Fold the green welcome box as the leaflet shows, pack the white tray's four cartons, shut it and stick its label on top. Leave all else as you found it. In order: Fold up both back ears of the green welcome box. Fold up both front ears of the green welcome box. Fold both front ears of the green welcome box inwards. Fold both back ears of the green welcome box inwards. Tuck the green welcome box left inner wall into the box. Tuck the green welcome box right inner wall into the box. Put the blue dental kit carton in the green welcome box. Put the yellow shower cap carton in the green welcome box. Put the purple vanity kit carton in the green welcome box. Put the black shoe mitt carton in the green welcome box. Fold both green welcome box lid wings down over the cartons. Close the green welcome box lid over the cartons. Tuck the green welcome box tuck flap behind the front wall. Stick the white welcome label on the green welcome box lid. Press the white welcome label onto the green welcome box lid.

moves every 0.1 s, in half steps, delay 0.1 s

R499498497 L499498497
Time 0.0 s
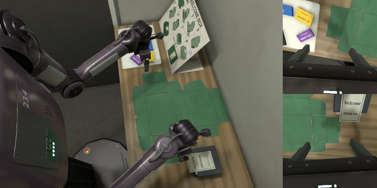C565 R530703284500600500526500403110e460655227 L497705391500600500526500403110e427656333

E492498
E474492
E457487
E457487
hold
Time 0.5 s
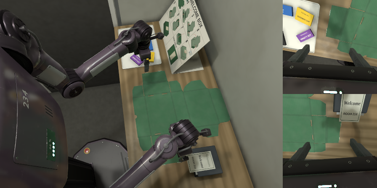C565 R531703284500600500526500403110e460655227 L498705391500600500526500403110e427656333

hold
hold
hold
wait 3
B500502499
B501508498
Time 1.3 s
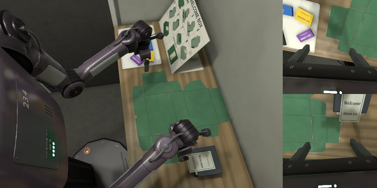C565 R531703284500600500526500403110e460655227 L498705391500600500526500403110e427656333

B502518495
B503528492
B505537489
B506544488
B506550486
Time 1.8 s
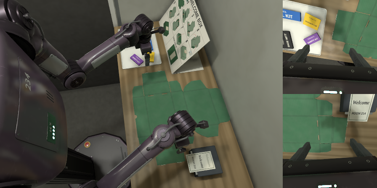C565 R529703296500600500523500403110e457655242 L500705405500600500523500403110e428656350

B506553485
B507555484
B507555484
B507553485
R498500498 L498498498 B506548486
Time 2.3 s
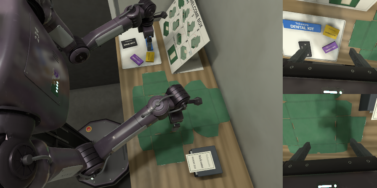C565 R527703317500600500518500402110e452655264 L503705427500600500517500402110e428656373

B505543488
B504536489
B504528492
B502518495
B501508498
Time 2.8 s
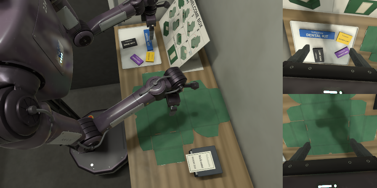C565 R526703333500600500514500401110e449655284 L507705444500600500514500401110e430656394

hold
hold
hold
hold
hold
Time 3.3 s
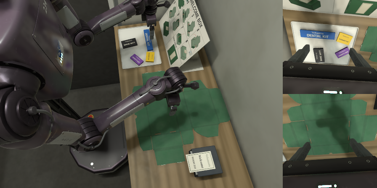C565 R526703332500600500513500401110e449655285 L507705443500600500513500401110e430656396

R512506475499500494500 L509504479501500496500
R526514445497500490500 L521506452503500492500
R536520418496498485500 L528508427503500490500
R543524407495498481500 L536510416504500488500
R546526404495498479500 L538512415504500486500
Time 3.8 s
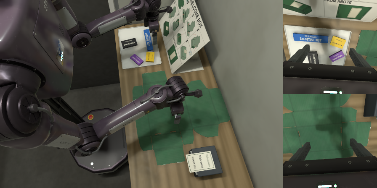C565 R534707318510599497514495401110e448656278 L514707431507600502513501401110e427657392

R546524405495498479500 L540514417504502486500
R545524407495498479500 L540516417504502486500
R545524409495500479500 L538516417504500486500
R540522419495500481500 L538514417504500486500
R534516432496498485500 L540512415504500486500
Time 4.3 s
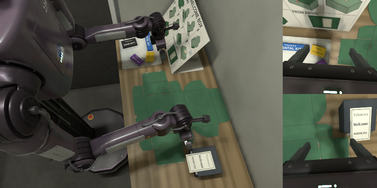C565 R546714293529595492514488402110e445656267 L525712408519598506513504401110e425657390

R518508460497498492500 L540512417502500486500
R504500488499500496500 L538512420502502486500
R498498502 L532512428504502486500
L526508443504500488500
L514502470
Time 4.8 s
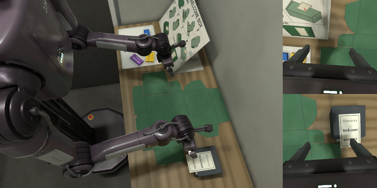C565 R549715288533594491514486402110e445656265 L534715388530595509513505401110e427657391

L504500488
hold
hold
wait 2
L496498501
R496496499
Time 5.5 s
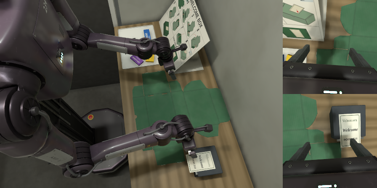C565 R549715288533594491514486402110e445656265 L536715386531595509513505401110e429657390

hold
hold
hold
L498498500
Le503498525
Le504496543
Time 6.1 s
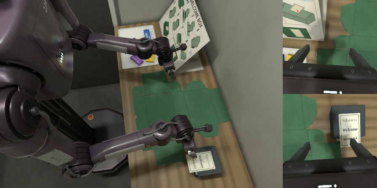C565 R549715288532594491514486402110e444656265 L535715385531595509513505401110e429657390

Le508494544
Le511494540
Le515492538
Le519490539
Le523486538
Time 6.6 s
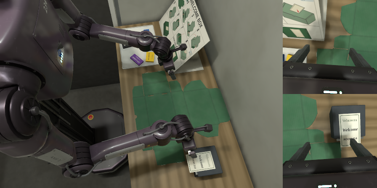C565 R549715288533594491514486402110e444656265 L535715386531595510513506401110e430655402

Le525484538
Le529482538
Le533480537
Le537474538
Le541470540
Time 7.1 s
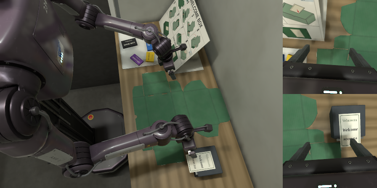C565 R549715288533594491514486402110e444656265 L535715386531595509513506401110e439649416

Le543468538
L498498500e545464537
Le546458535
Le548454533
Le548452529
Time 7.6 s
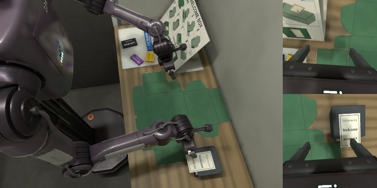C565 R549715288533594491514486402110e444656265 L535715386531595509513505401110e450638426

Le549450525
Le548450519
L498498502e533464511
Le514484502
hold
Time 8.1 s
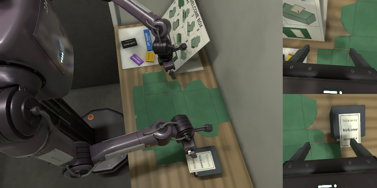C565 R549715288532594491514486402110e444656265 L535715386531595509513505401110e459628431

hold
hold
hold
Re514496484
Re523492469
R498498498e525488465
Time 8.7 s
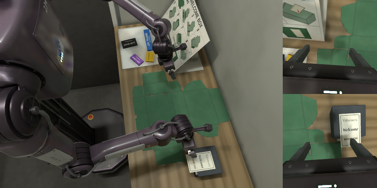C565 R549715288533594491514486402110e446655261 L535715386531595509513505401110e459628431

Re529486468
Re533484468
Re535482469
Re538480471
Re543476470
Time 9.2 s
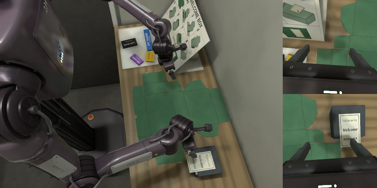C565 R549715288533594491514486402110e452651253 L535715386531595509513505401110e459628431

Re545472470
R498498500e546468472
Re548464473
Re552462475
Re552458477
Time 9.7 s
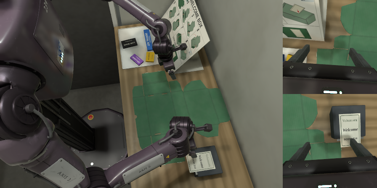C565 R549715288533594491514486402110e463643244 L535715386531595509513505401110e459628431

Re551456481
Re540466489
hold
hold
hold
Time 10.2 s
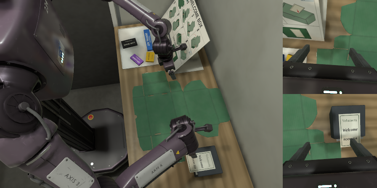C565 R549715288533594491514486402110e472634238 L535715386531595509513505401110e459629431

R498498500500500500460 L498498500500500500460
R498498500500500500460 L498500500500500500460
R498498500500500500460 L498498500500500500460
hold
R498498502500500500460 L498498500500500498460
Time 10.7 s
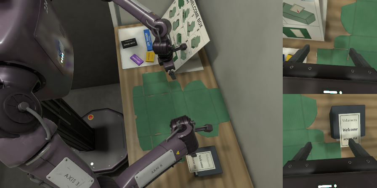C565 R549715288532594491514486402095e472634239 L535715386531595509513505401106e459629431

R498498502500500500460 L498500502500500498460
R498498500500500500460 L496500501500500500460
R498498500500500500460 L498498500500500500460
R498498500500500500460 L498498500500500500460
R498498500500500500460 L498498500500500500466
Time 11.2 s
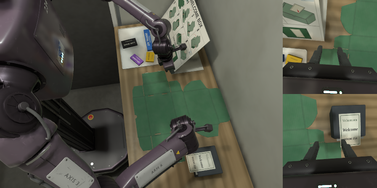C565 R549715288532594491514486402046e472634239 L535715386531595509513505401027e459629431

R498498500500500500461
hold
hold
hold
R498510502 L498510502
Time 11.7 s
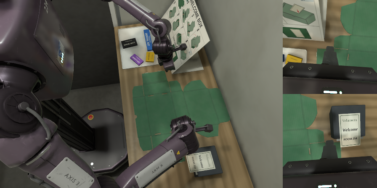C565 R549715288532594491514486402000e472634239 L535715386531595509513505401000e459629431

R498532502 L498532502
R496550499 L498550500
R496558497 L498556498
R498558498500500500500 L498558500500500500500
R498558500 L496558499e512510471
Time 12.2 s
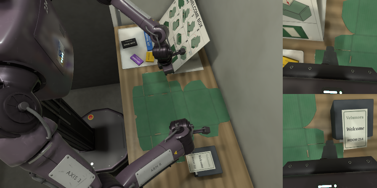C565 R549727288532594491514486402000e473636242 L535727386531595509513505401000e460632427

R498556500500500500500 L496556499
R496550499 L498550500500500500500
R496540499500500500500 L496542499
R496530499 L498530500
R498520500 L496518499
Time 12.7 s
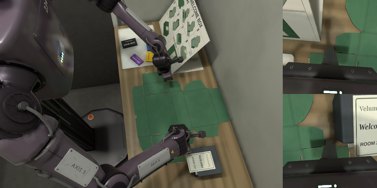C565 R549741288531595491514486402000e473639248 L535741385530595509513505401000e461635420

R494508501 L494508499
R482500499499502504500 L484500500497500504500
R460500496499502510500 L460500498497500510500
R444500496498502512500e491502489 L444502498498500514500
R440500498499502510500 L440502498500500514500
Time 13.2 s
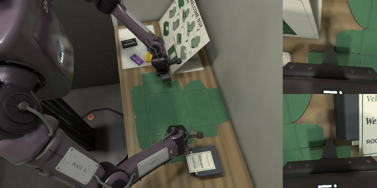C565 R543743287526596490513486402000e472639247 L530743385526596508513505401000e459636422

R454496499499500508500 L454496499499500510500
R480484499499500504500 L478486501
R500480500 L500480502
R502488500
hold
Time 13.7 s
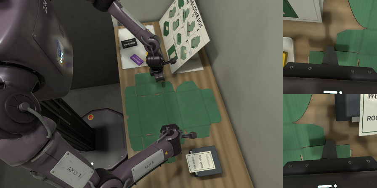C565 R536740287522597490513486402000e470639244 L523741385521598507513505401000e456636425

hold
hold
R498480500508500499540 L501472496492500497540e499488518
R500464502518500499540 L507454491483500492540e491482535
R505468509522500499540 L523472479477498491540
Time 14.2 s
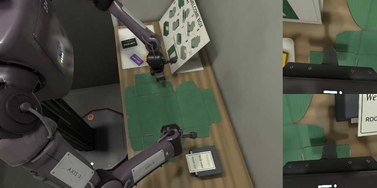C565 R536739287522597492513489402000e469639242 L524738385521598505513502401000e456635427

R511482520524500499540 L535500467479498491540
R520498527527500498540 L528506474487500494534
R522510529523500497527
R513508520512500500500 L500500500
hold
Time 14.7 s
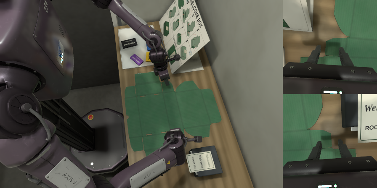C565 R541736292524596513513510401051e467638240 L530736379527596492513488402050e456634427

hold
hold
R498498500
hold
R498504502 L498504500
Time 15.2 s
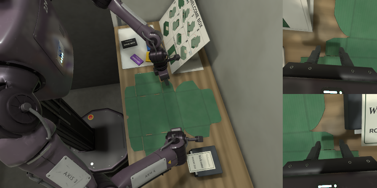C565 R541736293524596515513512402050e468638241 L530736379527596492513488402050e456634427

R497516504 L498514498
R497524504502500498500 L496522497
R497524504 L498524498
R498522502 L498522498
R498518502 L498520498
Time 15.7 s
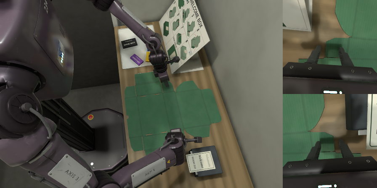C565 R541741294524596516513513402050e468640244 L530741379527596492513488402050e457636424

R498512500 L498514500
hold
hold
R497508504 L498508498
R497502506 L499502496
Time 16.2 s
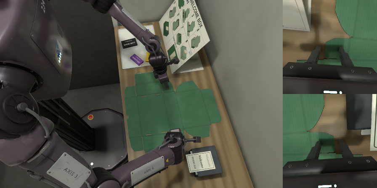C565 R541742294525596515513512402050e469640244 L530742379528596493513489402050e457637423

R497502510 L499502490
R496502516 L500502484
R495502523 L501502478
R495502523 L501502476
R495498518 L501498478
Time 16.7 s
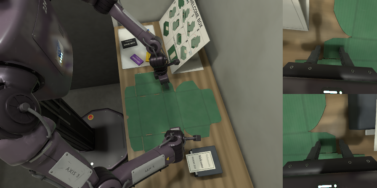C565 R541742297524596514513511401051e469641246 L530742377527596494514490402051e458637422

R496494512 L500494486
R497488504 L501490492
R495484505 L499484492
R495482507 L499480490
R495480509e508492499 L499480490
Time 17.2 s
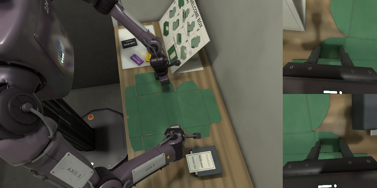C565 R541740298524596515513512402051e468641245 L530741375527596493514489402051e457637422

R496478512 L500478488
R496478514 L500476486
R495478518 L501476482
R495476520 L501474480
R494474525 L502474474e513494496
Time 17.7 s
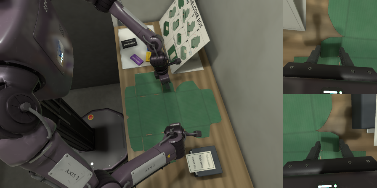C565 R541735299524596514513511401052e469639243 L530735374527596493514489402051e457636424

R494476529 L502474470
R493478533 L503478466
R493482535 L503482464
R493488537 L504486460496502499500
R492494539506498501500 L504492458494502499500
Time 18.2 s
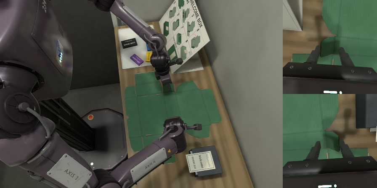C565 R540728304525596514513511401051e469639243 L531729369527596494514490401051e459635423

R491506549514498502500 L505504448484502498500
R490520559525498506500 L506520440474502498500
R489534561533498509500 L507534438466502499500
R491550551533498511500 L505552448465502501500
R493562533533498513500 L503564468467502501500
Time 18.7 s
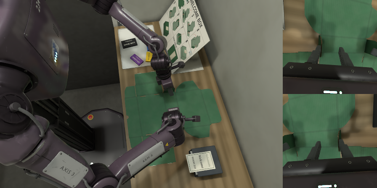C565 R538725319523592530514528405049e469642249 L533725354530593477512472405049e460637418

R501542535535500509500 L511542467464500497500
R492522525528500504500 L500522474470500498500
R484520516520498501500 L490520484478502497500
R487512506512498502500 L491512491
R496502501504500501500 L494502499
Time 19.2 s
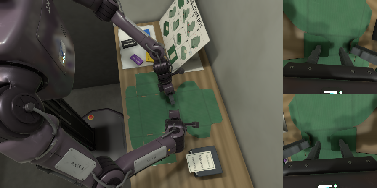C565 R537737325516584551512550414050e468644253 L534737348529585455511451414050e457641414

R502480488496500499500 L496480512504500501500e506490517
R506458473490502499500 L498458528508498501500
R506438454484502496500e501478452 L495438548516498502500
R500430443480500495500 L484430558522498501500
R479444432477500495500 L463442559524500501500
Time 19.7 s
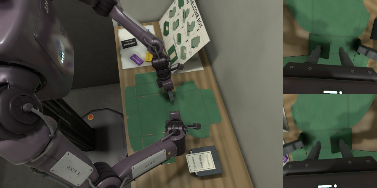C565 R538727317518588544512542410050e467640243 L533727356529588463512458410050e455636425

R455468429477500495500 L438466556524500501500
R435490432478500495500 L419490547522500501500
R424508439482500495500 L408508539518500501500e460488539
R417518444482500497500 L404518533518500503500e461490535
R416522450484500498500 L405522529516500502500e460494527
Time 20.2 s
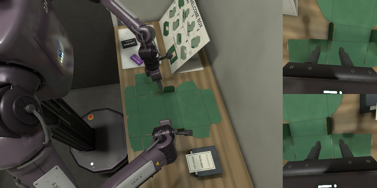C565 R525721301522594527514525404050e458635230 L516721368528594480512476404050e447633436

R415530460490500499500 L407530517510500501500e458496522
R414538466494500499500 L408538509506500501500e461498517
R413542472494500497500 L408542505506500501500e464500513
R417540474494500497500 L413540502506500501500e468502510
R428532478 L425532502e475502507
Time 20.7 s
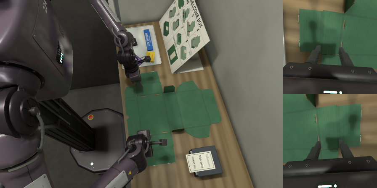C565 R502730290524596518514515402050e446629220 L491730372527596489513486402050e436632442

R448524485498500500500 L443524502502500498500e481500503
R471514492 L469514502
L490506501
R498502500
hold
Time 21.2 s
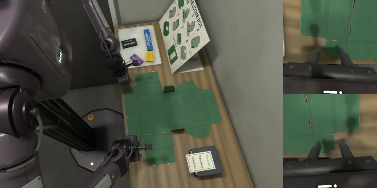C565 R490736287524596516514513402050e442627217 L479736373527596491513488402050e431632443

hold
L498498500
R496506501498502500500 L498508500
R497522504 L501524496
R497530510 L499530492
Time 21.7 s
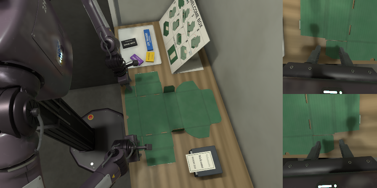C565 R490737287524596515513512402050e441629219 L479738372527596491513487402050e432633442

R496526516 L500524486502500502500
R495516520 L501514482
R495506518 L503506480
R495500518 L500500486
R498496512 L500496486496500499500
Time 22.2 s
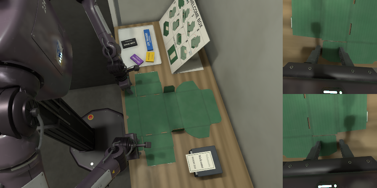C565 R490742290524596514513511401051e441633222 L479742369526596493513489401051e433636438

R501490506 L501490494
R499486508 L501486494
R497484508 L499484494
R497482508 L499482492
R497480510 L499480490
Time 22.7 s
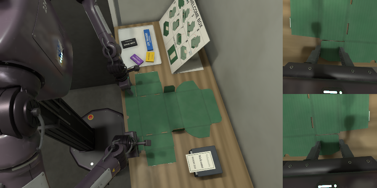C565 R490740291524596514513511401051e441632221 L480740368526596493513489401051e433636439

R496478514 L500478488
R496478516502500500500 L500476486
R495476520 L501476482
R495476523 L503476478e508500499
R494476527 L504474474
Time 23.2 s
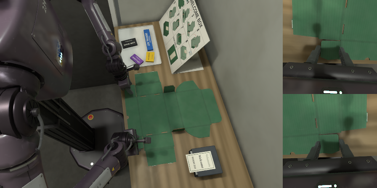C565 R490735292524596513513510401052e441631220 L480735367526596493513489401051e432635440

R494476531e508502503 L504476468
R493480535 L505480466
R493484535 L503482464
R493488537 L504486460
R492498545512500502500 L504498454490500499500
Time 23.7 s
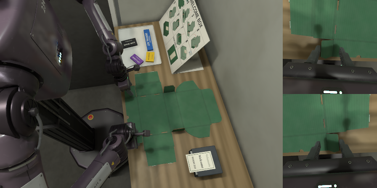C565 R489727299524596512512509401052e442632221 L481727360526596494513490401051e434637437

R490512557522500503500 L506512444478500497500
R489526561529498506500 L506526440468500497500
R490542557535498509500 L506542444464502499500
R492556539535498511500 L504558460465502501500e498508498
R498558526533498511500 L504560474467502501500
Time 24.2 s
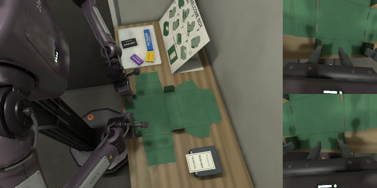C565 R486729312521593530512528405050e441636225 L481729347528593476513471405050e435640434

R497526532531498506500 L508524469466502497500
R489526521525500506500 L497526479474500498500
R488520512518500503500 L492520489484500498500
L495510495492500499500
R501492494500500500500 L499490508500500500500
